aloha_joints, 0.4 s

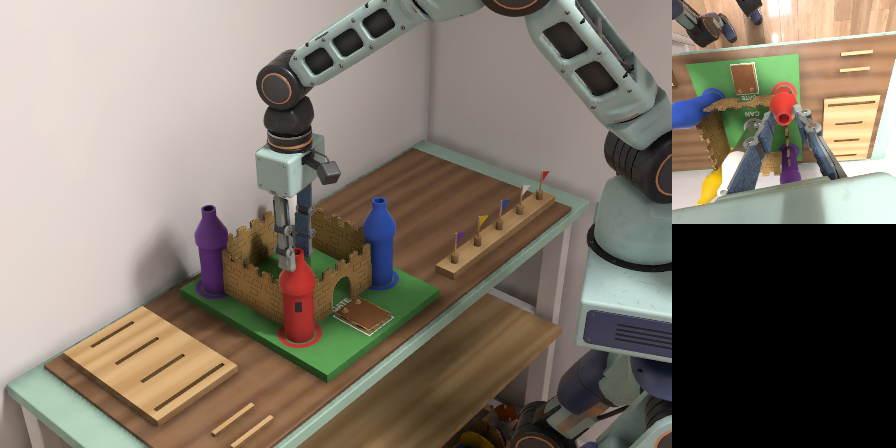R joints -35 35 -32 99 22 53 8, 526 101 190, 0 0 -100, 24 97 0, 34. Torso joints 360. Base. Camera 96 1203 986, 26 -80 -54, -95 -30 -2
[-0.616, 0.602, -0.557, 1.722, 0.385, 0.927, 0.143, 0.25, 0.360, 0.000, 0.000, 0.000]

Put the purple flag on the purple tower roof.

[-0.647, 0.553, -0.597, 1.722, 0.363, 0.970, 0.135, 0.32, 0.359, 0.000, 0.000, 0.000]
